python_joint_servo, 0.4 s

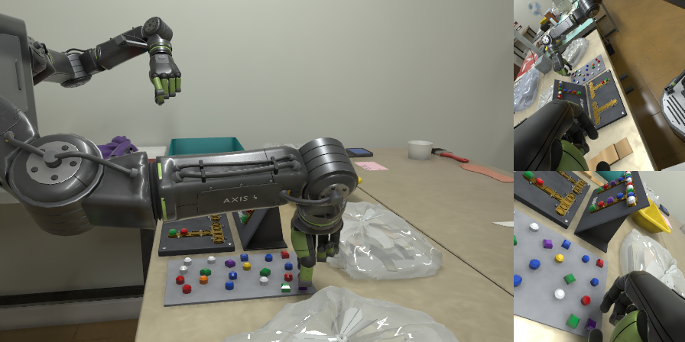R joints 56 30 -37 49 82 -83 -76, 583 -256 781, 0 0 -100, 21 98 0, 11, tips 18 28 106, 17 66 108, 6 43 74, -10 40 66, -21 39 59. L joints 31 83 -12 111 121 -89 -51, 342 338 998, 0 0 -100, -17 99 1, 17, tips 17 -25 106, 17 -70 108, 6 -44 74, -10 -40 66, -21 -39 59. Torso joints 361. Base. Camera 420 -847 1098, 15 96 -23, 99 -15 0
right.servo_j([0.977, 0.523, -0.645, 0.854, 1.435, -1.451, -1.318])
right.gripper.move(0.011)
right.move_thumb(0.018, 0.028, 0.106)
right.move_index(0.017, 0.066, 0.108)
right.move_middle(0.006, 0.043, 0.074)
right.move_ring(-0.010, 0.040, 0.066)
right.move_little(-0.021, 0.039, 0.059)
left.servo_j([0.547, 1.445, -0.207, 1.935, 2.114, -1.546, -0.899])
left.gripper.move(0.017)
left.move_thumb(0.017, -0.025, 0.106)
left.move_index(0.017, -0.070, 0.108)
left.move_middle(0.006, -0.044, 0.074)
left.move_ring(-0.010, -0.040, 0.066)
left.move_little(-0.021, -0.039, 0.059)
torso.move(0.361)
base.move(0.000, 0.000, 0.000)

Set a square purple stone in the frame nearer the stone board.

right.servo_j([0.973, 0.496, -0.650, 0.788, 1.430, -1.436, -1.386])
right.move_thumb(0.018, 0.028, 0.107)
right.move_ring(-0.010, 0.041, 0.066)
right.move_little(-0.022, 0.039, 0.059)
left.servo_j([0.547, 1.444, -0.207, 1.934, 2.113, -1.546, -0.899])
left.move_middle(0.006, -0.043, 0.074)
